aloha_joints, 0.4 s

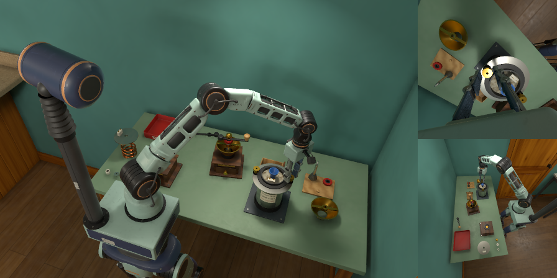R joints 36 47 -31 75 25 66 56, 380 -477 214, 0 1 -100, -82 57 1, 34. Torso joints 415. Base. Camera -604 -461 1274, 69 24 -68, 33 -94 1
[0.620, 0.817, -0.543, 1.309, 0.431, 1.145, 0.971, 0.25, 0.415, 0.000, 0.000, 0.000]

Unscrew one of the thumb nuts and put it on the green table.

[0.525, 0.870, -0.723, 1.308, 0.578, 1.186, 1.771, 0.25, 0.415, 0.000, 0.000, 0.000]
